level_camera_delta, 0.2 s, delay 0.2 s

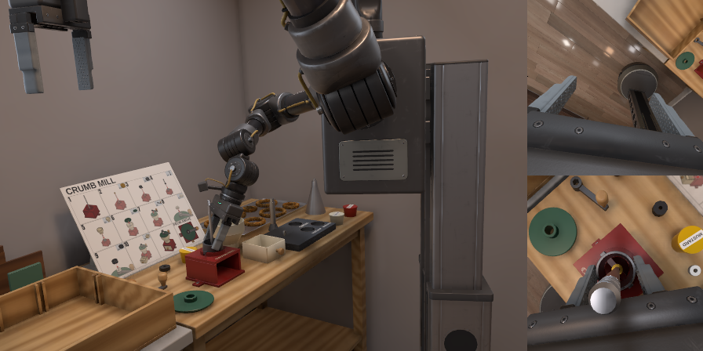R -167 437 1298, -45 88 -15, -44 -7 90, 54. L -276 -7 691, 0 100 0, 19 0 98, 110. Base. Camera 539, -1 20 98, 100 6 0

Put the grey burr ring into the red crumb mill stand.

R497505502495500493490 L501500500 B500500500
